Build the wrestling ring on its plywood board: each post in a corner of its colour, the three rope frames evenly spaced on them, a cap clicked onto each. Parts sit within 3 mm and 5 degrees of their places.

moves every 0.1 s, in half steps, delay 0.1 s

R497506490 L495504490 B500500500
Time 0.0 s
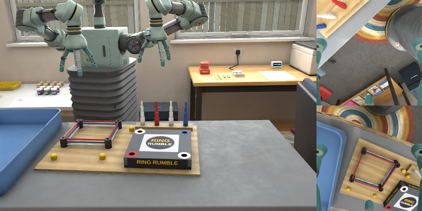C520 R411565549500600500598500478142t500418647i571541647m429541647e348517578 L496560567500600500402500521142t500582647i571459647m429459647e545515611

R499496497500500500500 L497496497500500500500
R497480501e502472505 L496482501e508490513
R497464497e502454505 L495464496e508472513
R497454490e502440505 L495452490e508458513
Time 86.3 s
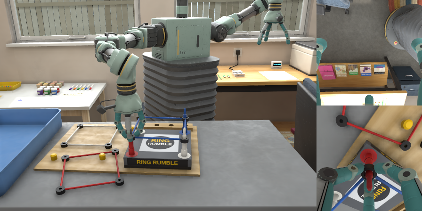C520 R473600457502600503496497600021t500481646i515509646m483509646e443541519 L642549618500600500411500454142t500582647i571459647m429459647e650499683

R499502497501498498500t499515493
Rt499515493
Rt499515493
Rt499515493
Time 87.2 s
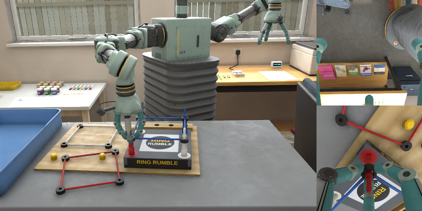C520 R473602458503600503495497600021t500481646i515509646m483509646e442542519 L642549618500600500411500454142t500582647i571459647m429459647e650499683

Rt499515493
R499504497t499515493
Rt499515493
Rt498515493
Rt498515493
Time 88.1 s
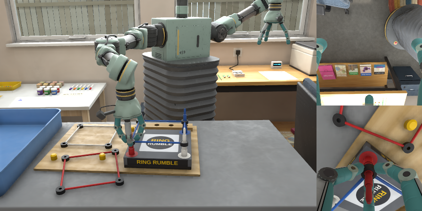C520 R473605458503600503495497600021t500481646i515509646m483509646e442544520 L642549618500600500411500454142t500582647i571459647m429459647e650499683

Rt500504498i496497498m505497497
Rt500499500i501500500m499500500
R499504496t500498500i502501500m498501500
Rt500497500i503501500m498501500
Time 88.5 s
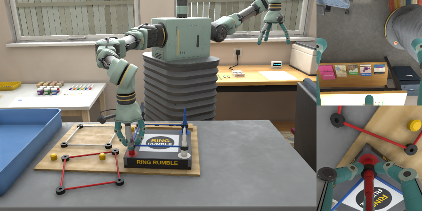C520 R473608458503600503495497600024t500480646i516510647m482510646e443545519 L642549618500600500411500454142t500582647i571459647m429459647e650499683

Rt500496500i504502500m497502500
hold
Ri504502500
Rt500499500
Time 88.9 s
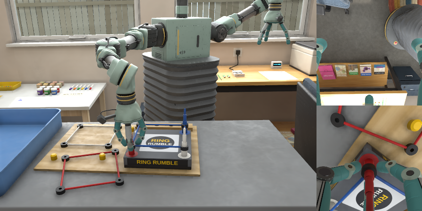C520 R473608457503600503495497600032t500476646i520512647m479511647e443545519 L642549618500600500411500454142t500582647i571459647m429459647e650499683

Rt500499500
R497500497t500496500i503502500m497502500
R497480497
R497456497m498502500
R499426497
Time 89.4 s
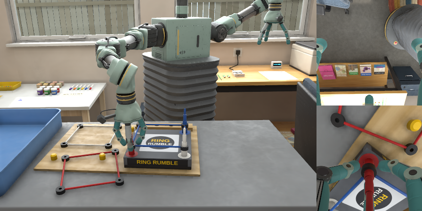C520 R473606457503600503495497600039t500472646i523514647m476513647e443544519 L642549618500600500411500454142t500582647i571459647m429459647e650499683

R496408499500498500500
R489406507500494500500
R485420514500488500500t500498500i502501500m498501500
R481452519500476500500
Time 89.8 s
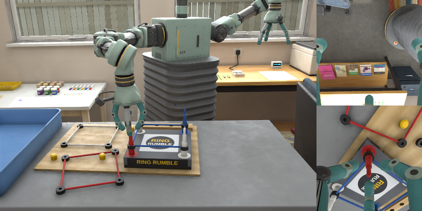C520 R473592458503600503494497600040t500472646i524514647m476514647e441537520 L643549618500600500411500454142t500582647i571459647m429459647e650499683

R483480517500466500500
R481502517500460500500
R481510519500458500500
R477514522498456499500
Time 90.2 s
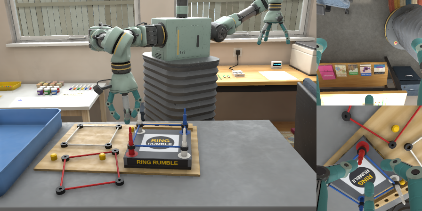C520 R470585462502600503476498597044t500470646i526515647m474515647e436533522 L642548618500600500411500454142t500582647i571459647m429459647e650499683

R476516526498456499500
R476518526498456499500
R476518526501458498500
R476518526501458498500
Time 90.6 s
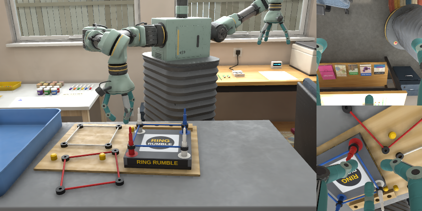C520 R466587466501600502450499587044t500470646i526515647m474515647e429534526 L642548618500600500411500454142t500582647i571459647m429459647e650499683

R476516526500458500500
R476516526500456500500
R476516526500456500500
R475518527500458500500
